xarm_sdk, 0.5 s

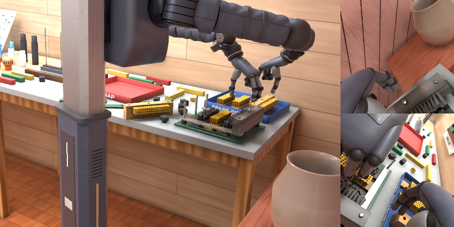R 567 -203 152, 0 0 -100, -21 98 0, 38, tips 15 21 124, 24 73 125, 6 74 126, -10 40 66, -21 39 60. L 427 -201 148, -1 1 -100, -18 98 1, 74, tips 14 -2 125, 24 -91 126, 6 -91 125, -10 -40 66, -21 -39 59. Base. Camera -775 -1063 561, 66 68 -32, 73 -68 6
right.set_servo_cartesian([567.3, -203.3, 152.3, 179.8, -0.1, -168.1])
right.set_gripper_position(335)
right.move_thumb(14.9, 20.7, 124.5)
right.move_index(23.6, 73.5, 125.1)
right.move_middle(5.9, 73.6, 125.6)
right.move_ring(-10.0, 40.3, 66.2)
right.move_little(-21.3, 39.2, 59.8)
left.set_servo_cartesian([427.3, -201.0, 147.8, 179.6, -0.4, -169.7])
left.set_gripper_position(652)
left.move_thumb(14.5, -2.2, 124.6)
left.move_index(23.8, -90.8, 125.8)
left.move_middle(6.3, -90.9, 125.5)
left.move_ring(-9.8, -40.2, 65.9)
left.move_little(-21.1, -39.5, 59.5)
base.move(0.0, 0.0, 0.0)

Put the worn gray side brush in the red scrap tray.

right.set_servo_cartesian([567.2, -203.1, 152.1, 179.8, -0.1, -168.1])
right.set_gripper_position(340)
right.move_thumb(14.7, 20.4, 124.5)
right.move_index(23.6, 73.9, 125.1)
right.move_middle(5.9, 73.8, 125.7)
right.move_ring(-10.0, 40.3, 66.3)
right.move_little(-21.1, 39.1, 59.5)
left.set_servo_cartesian([436.4, -215.5, 86.8, 180.1, 0.1, -168.2])
left.set_gripper_position(653)
left.move_thumb(14.5, -2.3, 124.6)
left.move_index(23.8, -90.6, 125.7)
left.move_middle(6.3, -90.8, 125.5)
left.move_ring(-9.9, -40.2, 66.1)
left.move_little(-21.5, -39.4, 58.9)
base.move(0.1, 0.0, 0.0)
